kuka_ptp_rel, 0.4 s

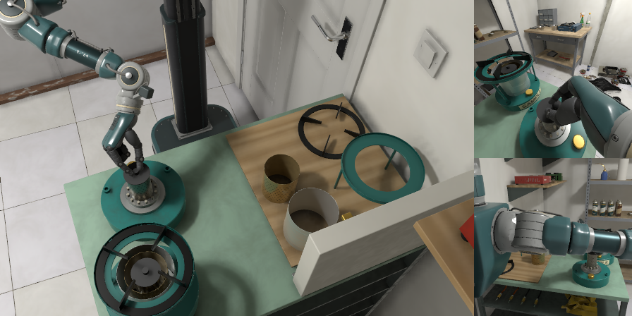R joints 60 74 -79 119 18 -75 147, 555 -345 183, 62 16 -76, 28 -96 3, 3, tips 16 33 124, 16 57 126, 6 45 63, -10 43 56, -22 42 51. Torso joints 804. Base. Camera 1228 -383 1212, -50 23 -84, 38 92 3

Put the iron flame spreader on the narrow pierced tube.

GRIP(6.2)
SET_thumb({thumb_x -1.5, thumb_y -13.4, thumb_z 3.2})
SET_index({index_x -2.0, index_y 13.6, index_z 4.4})
